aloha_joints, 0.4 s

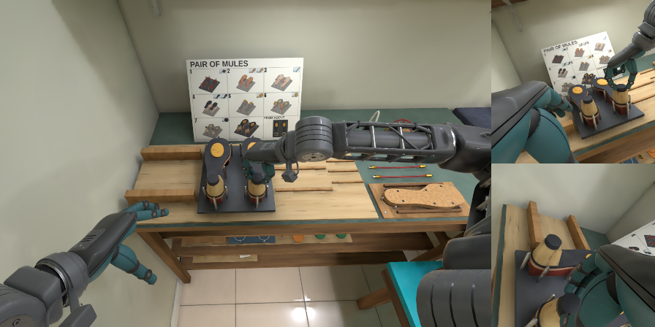R joints 109 95 -113 134 64 -55 38, 444 -344 1019, 3 2 -100, 99 15 4, 26, tips 14 26 124, 24 65 125, 6 67 126, -10 42 56. L joints 36 7 -28 120 50 -93 20, 437 -51 1107, -14 -39 -91, -70 69 -18, 96, tips 15 12 123, 21 -106 124, 4 -106 125, -13 -107 122. Torso joints 360. Head -46 50. Camera 213 -56 1520, 44 -46 -77, -72 -69 0
[0.632, 0.122, -0.491, 2.097, 0.872, -1.628, 0.343, 1.00, 0.015, 0.012, 0.123, 0.021, -0.106, 0.124, 0.004, -0.106, 0.125, -0.013, -0.107, 0.122, 1.909, 1.663, -1.975, 2.330, 1.120, -0.962, 0.660, 0.27, 0.014, 0.026, 0.124, 0.024, 0.065, 0.125, 0.006, 0.067, 0.126, -0.010, 0.042, 0.056, 0.360, -0.810, 0.877]

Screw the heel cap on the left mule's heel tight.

[0.619, 0.127, -0.493, 2.098, 0.869, -1.618, 0.335, 1.00, 0.015, 0.012, 0.123, 0.021, -0.106, 0.124, 0.004, -0.106, 0.125, -0.013, -0.107, 0.122, 1.864, 1.405, -1.972, 2.379, 0.844, -1.480, 1.651, 0.11, 0.016, 0.041, 0.120, 0.023, 0.059, 0.123, 0.006, 0.058, 0.123, -0.010, 0.042, 0.057, 0.365, -0.808, 0.878]
